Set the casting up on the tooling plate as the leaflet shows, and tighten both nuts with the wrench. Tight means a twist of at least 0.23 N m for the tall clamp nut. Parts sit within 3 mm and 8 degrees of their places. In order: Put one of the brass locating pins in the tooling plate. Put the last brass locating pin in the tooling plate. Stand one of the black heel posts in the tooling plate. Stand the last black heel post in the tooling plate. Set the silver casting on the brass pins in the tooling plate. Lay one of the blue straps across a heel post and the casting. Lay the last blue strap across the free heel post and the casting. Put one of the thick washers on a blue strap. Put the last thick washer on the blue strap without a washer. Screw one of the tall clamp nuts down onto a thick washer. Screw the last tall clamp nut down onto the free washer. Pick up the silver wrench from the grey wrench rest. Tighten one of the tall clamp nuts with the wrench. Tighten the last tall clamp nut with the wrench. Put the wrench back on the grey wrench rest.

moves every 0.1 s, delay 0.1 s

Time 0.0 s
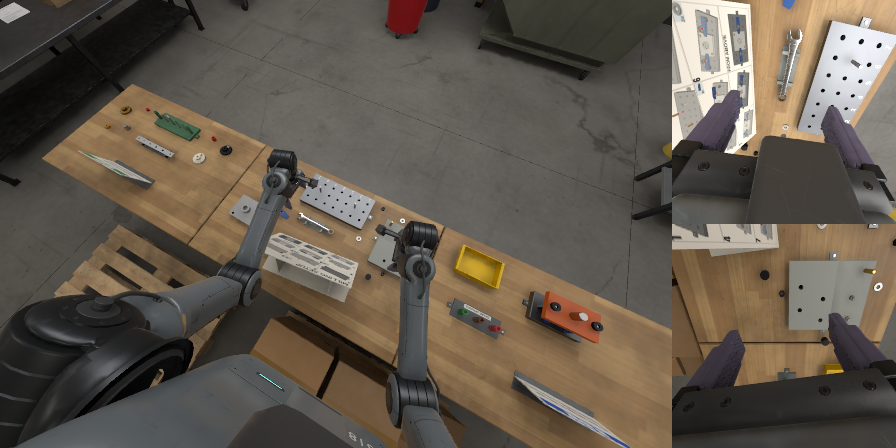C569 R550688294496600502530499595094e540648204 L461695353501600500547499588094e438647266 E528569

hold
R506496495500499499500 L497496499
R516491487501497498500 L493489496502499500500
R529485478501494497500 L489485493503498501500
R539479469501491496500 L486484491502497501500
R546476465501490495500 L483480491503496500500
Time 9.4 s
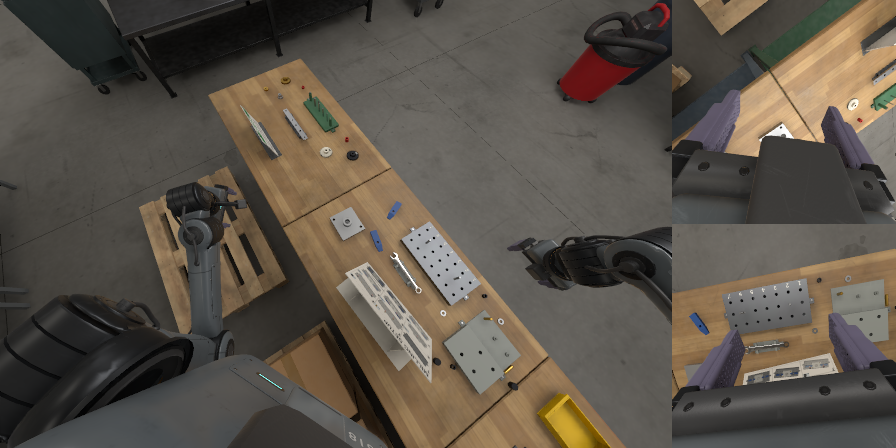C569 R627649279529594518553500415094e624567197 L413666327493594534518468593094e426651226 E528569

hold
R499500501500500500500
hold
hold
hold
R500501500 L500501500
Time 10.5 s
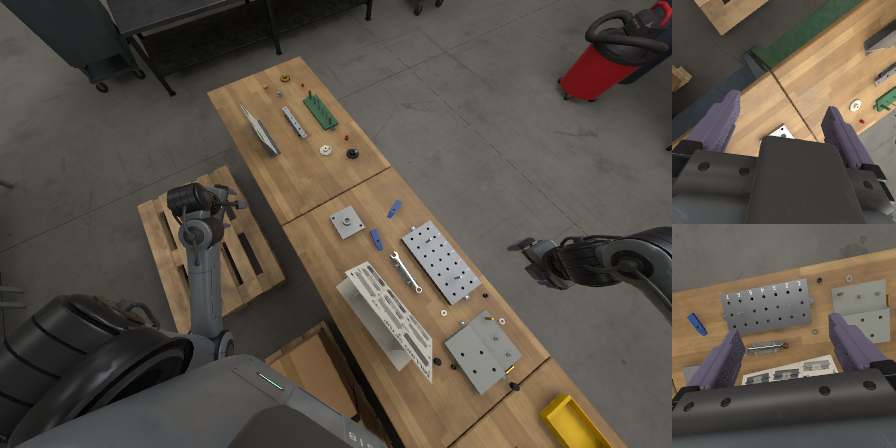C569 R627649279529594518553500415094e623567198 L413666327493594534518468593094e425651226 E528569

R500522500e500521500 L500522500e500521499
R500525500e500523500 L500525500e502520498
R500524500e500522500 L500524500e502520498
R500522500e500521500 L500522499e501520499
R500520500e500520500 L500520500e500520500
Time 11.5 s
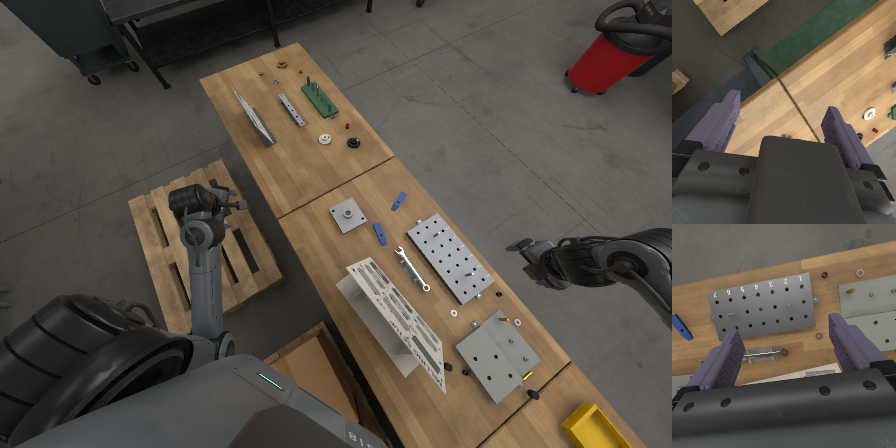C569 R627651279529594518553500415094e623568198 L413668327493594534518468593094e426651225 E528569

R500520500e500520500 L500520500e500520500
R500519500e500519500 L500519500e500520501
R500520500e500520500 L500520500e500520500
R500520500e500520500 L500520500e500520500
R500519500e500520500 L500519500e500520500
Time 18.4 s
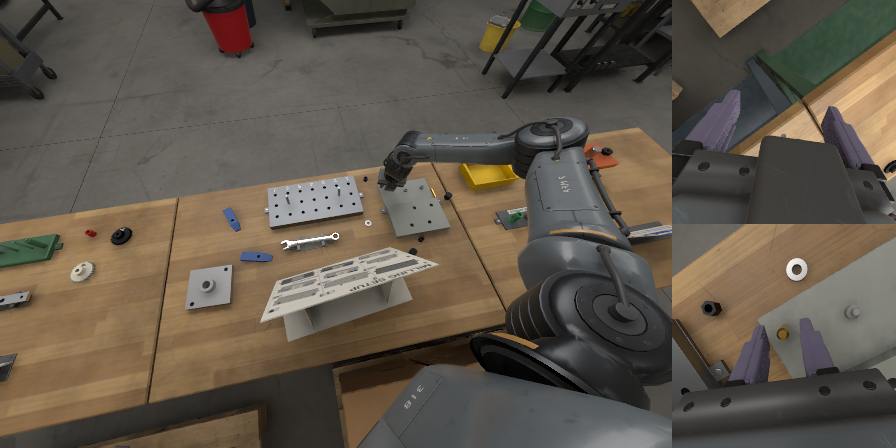C563 R552686388506593536599500484036e600579329 L384667185466594506419468550094e482652160 E459563

hold
R500500500
hold
hold
hold
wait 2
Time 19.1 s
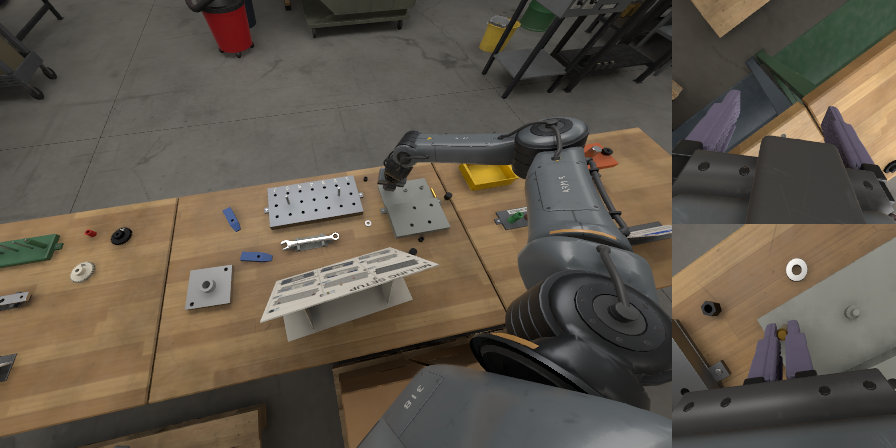C563 R552686388506593536599500484011e600579329 L384667185466594506419468550094e483652160 E459563

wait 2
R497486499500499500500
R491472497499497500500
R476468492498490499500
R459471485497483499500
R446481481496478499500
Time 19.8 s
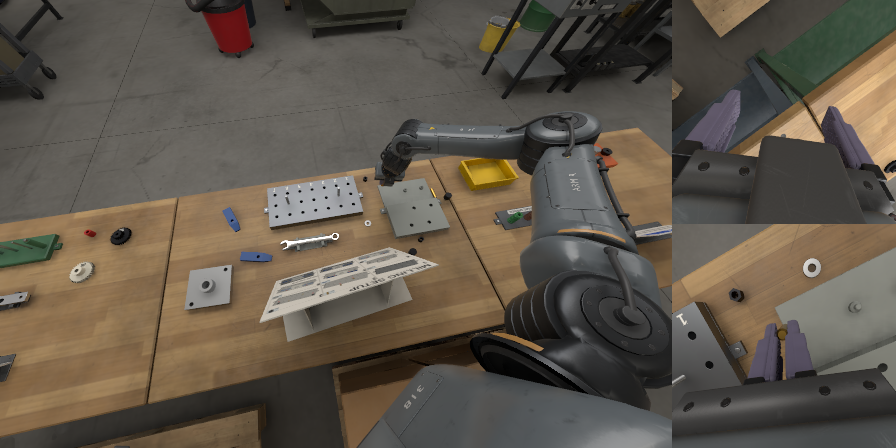C563 R544675385502594535600499495011e601576329 L385667185466594506419468550094e482652160 E459563

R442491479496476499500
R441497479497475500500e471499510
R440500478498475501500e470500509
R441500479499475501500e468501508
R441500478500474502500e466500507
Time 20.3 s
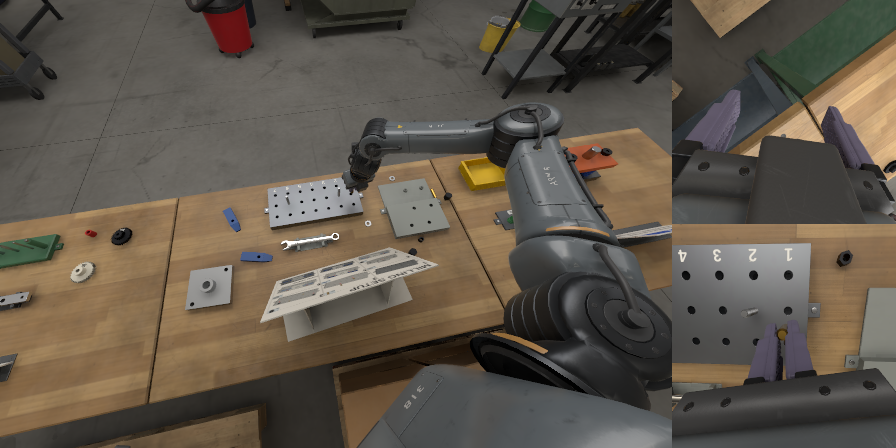C563 R512672373488595527591500541011e587576334 L384668185466594506419468550094e483652160 E459563

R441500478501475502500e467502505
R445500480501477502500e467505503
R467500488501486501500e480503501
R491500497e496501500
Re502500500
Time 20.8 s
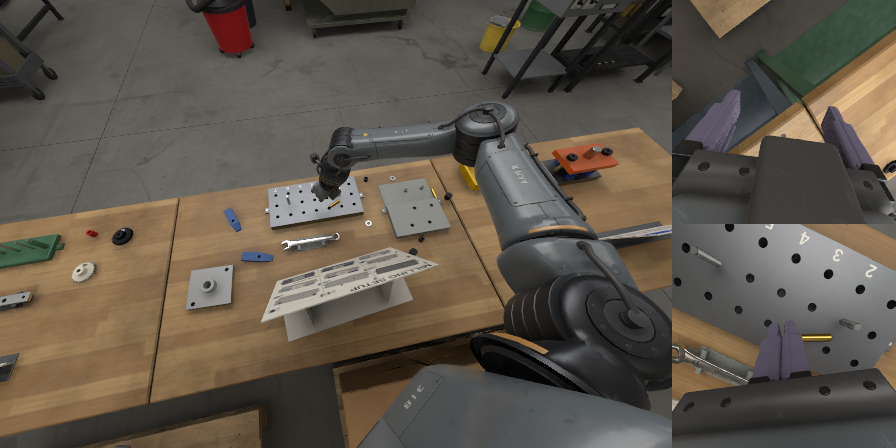C563 R487672364477595522570500572005e570577337 L384668185466594506419468550094e483652160 E459563

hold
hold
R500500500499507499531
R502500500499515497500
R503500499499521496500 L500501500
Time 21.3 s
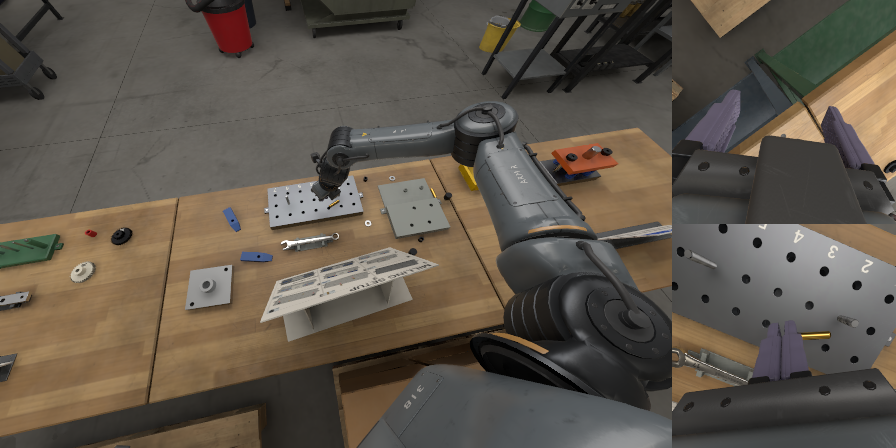C563 R487672364480595523575500566005e570577337 L384668185466594506419468550094e483652160 E459563

R504501499499526495500
R504501499499529495500
R504499499501531495500
R504499499503531495500e468497497
R504500499504530495500e466488496
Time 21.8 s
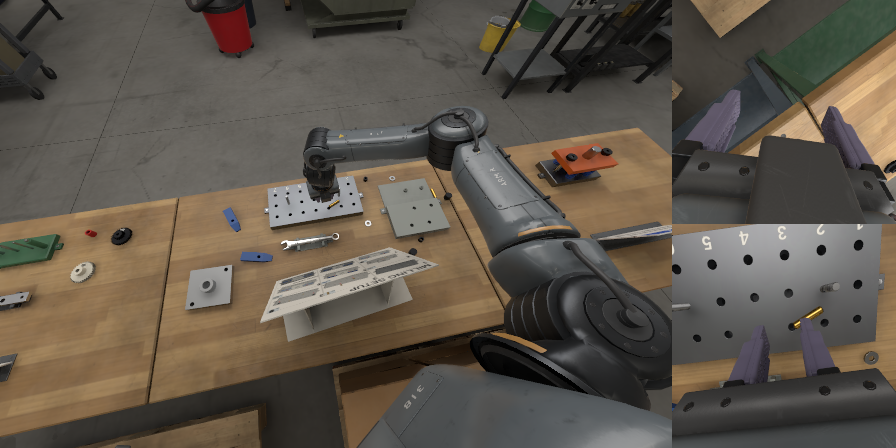C563 R489672364502596528598493519036e557579336 L384668185466594506419468550094e483652160 E459563

R504499500506530496500e463485494
R504498500507530496500e461485491
R504499499509529496500e462488489 Le500500500
R504500499510528497500e461490487
R505502499511528497500e463497485 Le499503500
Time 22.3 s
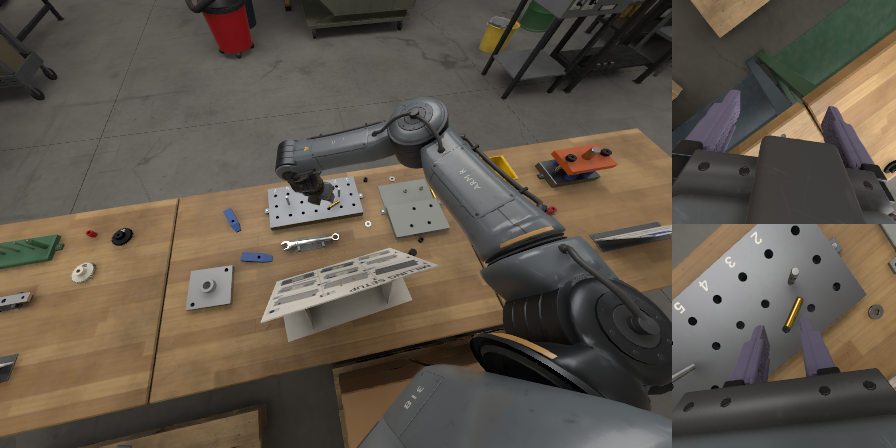C563 R492672364526591533592487462036e537572332 L384668185466594506419468550094e483652160 E459563

R504502500513528497500e463503482 L500499500
R504504499513524498500e470509484
R502503498511520498500e476511484
R503504499509515498500
R501502500506509499500e487507491
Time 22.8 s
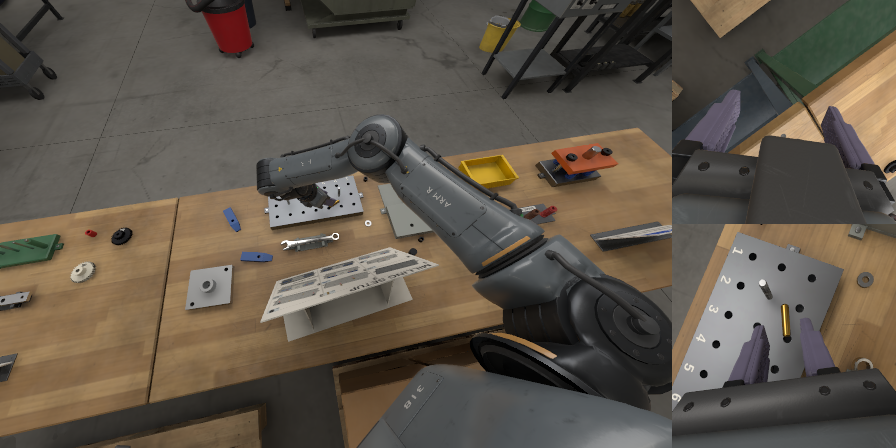C563 R494673363546582536565497424036e520574323 L384668185466594506419468550094e483652160 E459563

R501500500503504500500
hold
hold
hold
R502512502
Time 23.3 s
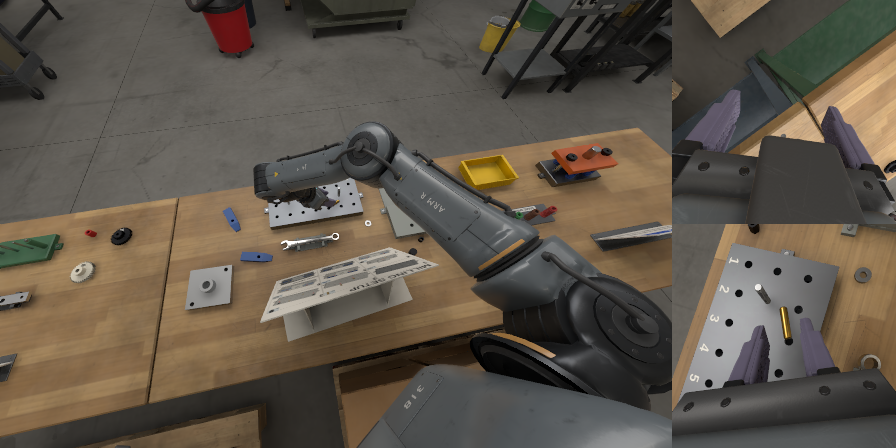C563 R494673363548580536560500420036e517576321 L384668185466594506419468550094e483652160 E459563

R504522504
R504523504
R503520503500499500500
R502516502
R502512502
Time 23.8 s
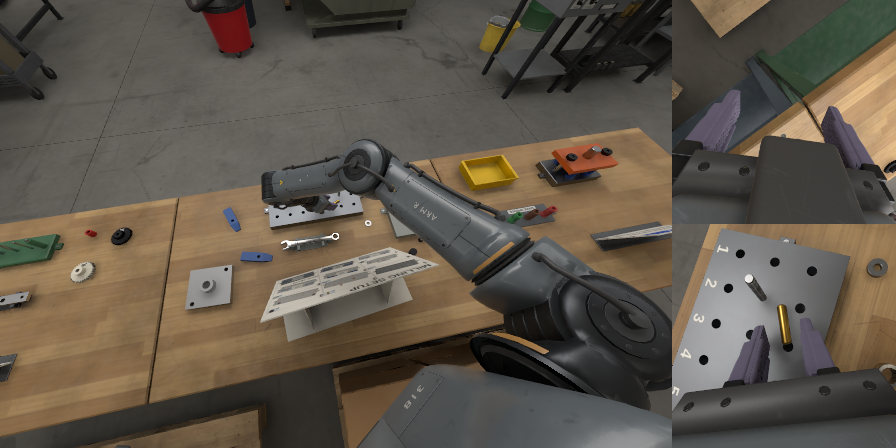C563 R496683365548580536561500421036e516583319 L384668185466594506419468550094e483652160 E459563

R501507501
hold
hold
R500500500500500500472
hold
hold
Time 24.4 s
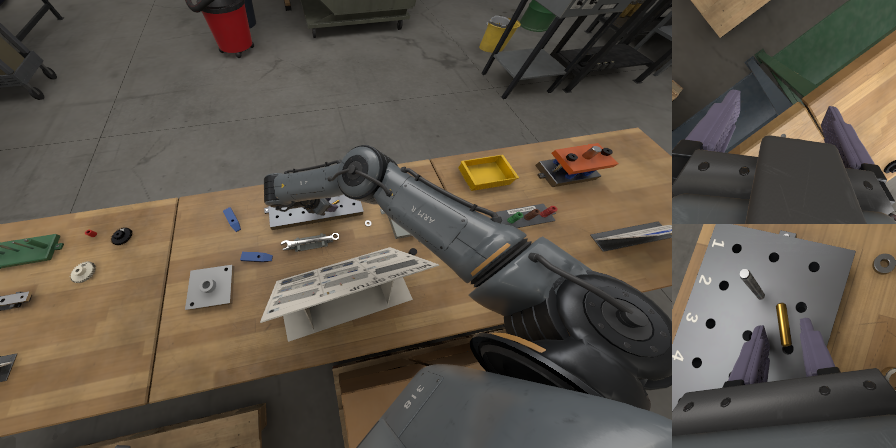C563 R496686365548580537561500421036e515586318 L384668185466594506419468550094e483652160 E459563

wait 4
R500500500500500500497
hold
hold
R498487500501501503500
R496476499501503508500e517470518
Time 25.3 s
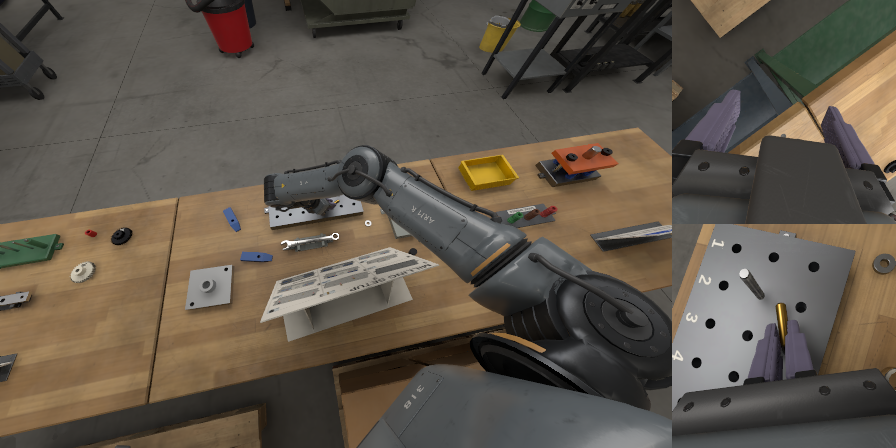C563 R496686365548580537561500421011e515586318 L384668185466594506419468550094e483652160 E459563

R491479499502507518500
R485490497503510528500
R482496495503512532500
R481498494501513534500
R480498494499513534500
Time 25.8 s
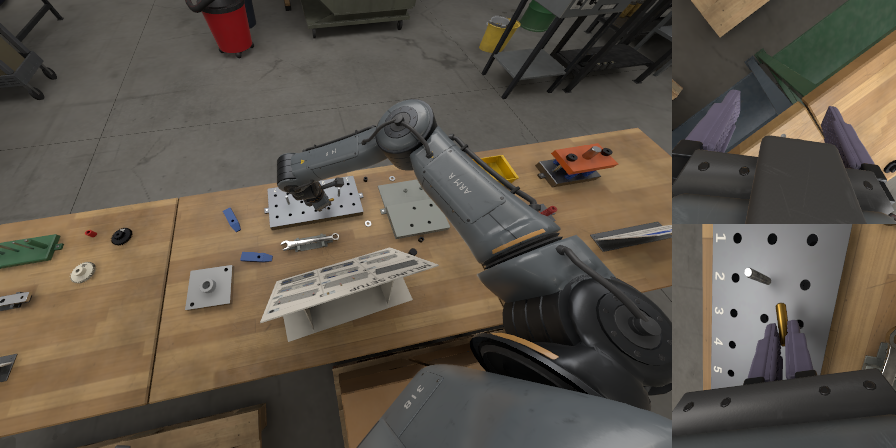C563 R489678363514592536540527413011e542572334 L384668185466594506419468550094e483652160 E459563

R481497495498514534500
R481497494496514534500e555507507
R481497494494513534500e553510503
R481496495492512533500e548515499
R482495495490511533500e542518496
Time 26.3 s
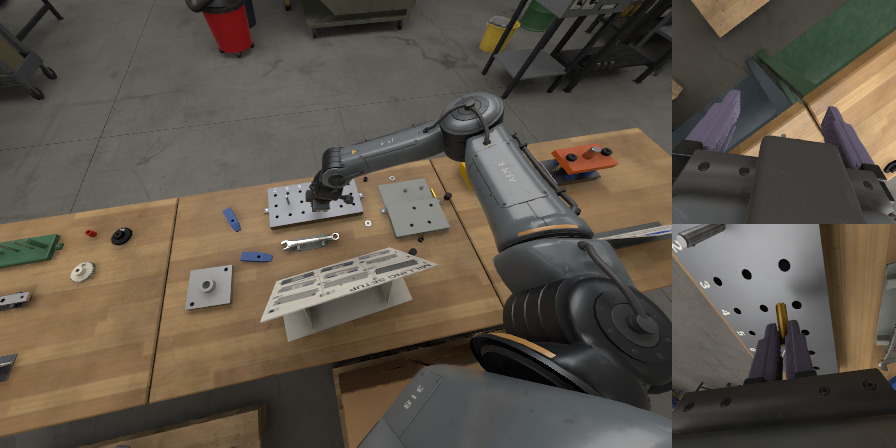C563 R479676360468589532499534406011e565574337 L384668185466594506419468550094e483652160 E459563

R482494495489510533500
R485496495489509531500
R488501496490507525500
R492507498493504517500
R495511499496502509500
